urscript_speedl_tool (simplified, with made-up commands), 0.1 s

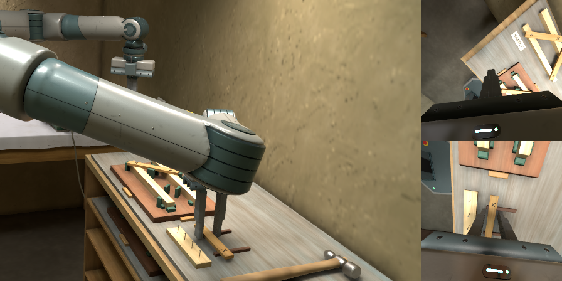R 44 550 1099, 0 100 0, 90 0 44, 36. L -218 407 1608, 0 100 0, 100 0 -6, 0. Base. Camera 582, 3 29 96, 100 -9 0

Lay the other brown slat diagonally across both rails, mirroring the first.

right: speedl(in_tool([0.000, 0.000, 0.000, 0.00, 0.00, 0.00]), a=5)
right: rq_move(255)
left: speedl(in_tool([0.000, 0.000, 0.000, 0.00, 0.00, 0.00]), a=5)
left: rq_move(255)
set_base([0.000, 0.000, 0.00])
